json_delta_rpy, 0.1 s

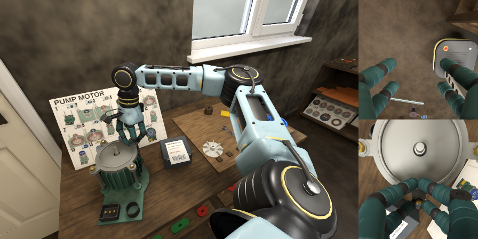R 487 -253 188, -1 16 -99, 100 7 0, 0, tips 18 -7 130, 19 6 130, -19 13 131, -19 -13 131. L 303 400 241, 0 0 -100, 0 -100 0, 56, tips 19 36 131, 19 -36 131, -19 -37 131, -19 36 131. Base. Head -49 37. Camera 109 -66 574, 52 -60 -61, -76 -65 0

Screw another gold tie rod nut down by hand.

{"right": {"position": {"x": 3.2, "y": -2.3, "z": 0.0}, "rotation": {"roll": 0.0, "pitch": 0.0, "yaw": -12.8}}}
